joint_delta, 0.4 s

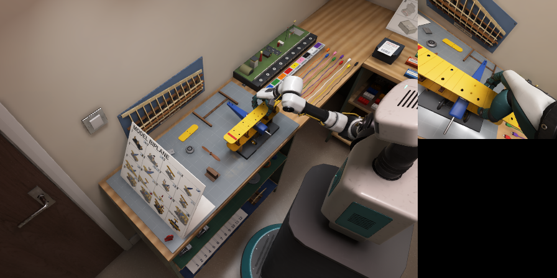R joints 2 38 126 25 -88 36, 426 -352 1032, 0 7 -100, 96 -27 -2, 51, tips 15 14 124, 24 80 126, 6 80 125, -10 43 56, -22 42 51. Torso joints 449. Base. Camera 172 499 2071, 31 -48 -82, -87 -49 -4

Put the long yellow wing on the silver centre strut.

R493487498479506499485t502521496i499488499m500491498r500500500l500500500 B500500500
